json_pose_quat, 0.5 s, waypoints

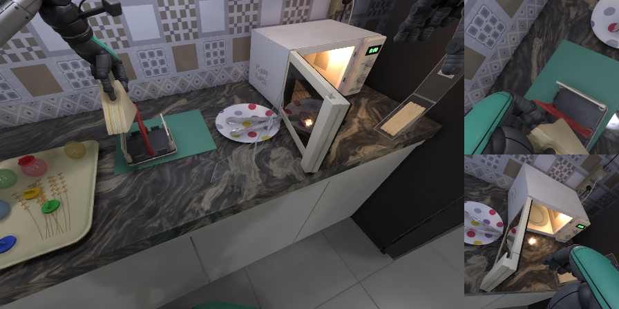R 428 -204 396, 0 0 -100, 100 0 0, 96, tips 15 -12 123, 21 106 124, 4 106 125, -13 107 122, -28 104 102. L 524 383 232, -35 -6 -94, -93 -13 35, 21, tips 15 -29 124, 23 -65 125, 7 -66 125, -10 -42 57, -22 -41 52. Base. Head 8 43. Camera 106 12 485, 69 11 -72, 15 -99 -1
{"right": {"position": [0.428, -0.204, 0.396], "rotation": [0.000, -0.707, -0.707, -0.003], "gripper": 0.096, "thumb": [0.015, -0.012, 0.123], "index": [0.021, 0.106, 0.124], "middle": [0.004, 0.106, 0.125], "ring": [-0.013, 0.107, 0.122], "little": [-0.028, 0.104, 0.102]}, "left": {"position": [0.524, 0.383, 0.232], "rotation": [0.139, 0.744, -0.643, -0.114], "gripper": 0.021, "thumb": [0.015, -0.029, 0.124], "index": [0.023, -0.065, 0.125], "middle": [0.007, -0.066, 0.125], "ring": [-0.010, -0.042, 0.057], "little": [-0.022, -0.041, 0.052]}, "base": [0.000, 0.000, 0.000], "head": [0.148, 0.747]}

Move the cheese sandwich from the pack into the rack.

{"left": {"position": [0.552, 0.424, 0.203], "rotation": [0.153, 0.847, -0.501, -0.087], "gripper": 0.006, "thumb": [0.015, -0.035, 0.122], "index": [0.023, -0.062, 0.124], "middle": [0.006, -0.063, 0.124], "ring": [-0.011, -0.042, 0.058], "little": [-0.021, -0.041, 0.052]}}
